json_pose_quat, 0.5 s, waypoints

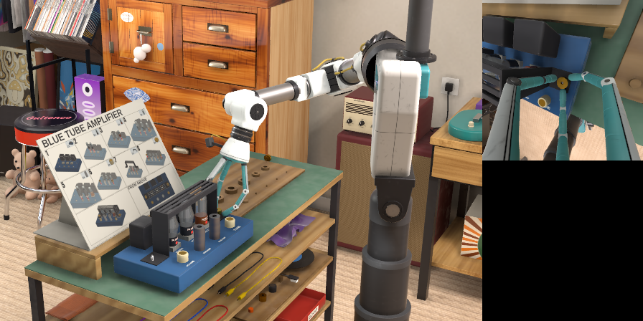R 455 -186 75, 26 32 -91, -61 -68 -41, 30, tips 0 -21 198, 19 10 199, -19 12 199. Base. Camera 149 1747 992, 12 -92 -37, -99 -13 1
{"arm": {"position": [0.455, -0.186, 0.075], "rotation": [0.200, -0.913, 0.348, -0.068], "gripper": 0.030, "thumb": [0.000, -0.021, 0.198], "index": [0.019, 0.010, 0.199], "middle": [-0.019, 0.012, 0.199]}, "base": [0.000, 0.000, 0.000]}

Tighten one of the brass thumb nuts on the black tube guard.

{"arm": {"position": [0.458, -0.187, 0.076], "rotation": [0.218, -0.949, -0.228, -0.005], "gripper": 0.033, "thumb": [0.000, -0.022, 0.199], "index": [0.020, 0.010, 0.199], "middle": [-0.020, 0.013, 0.200]}}
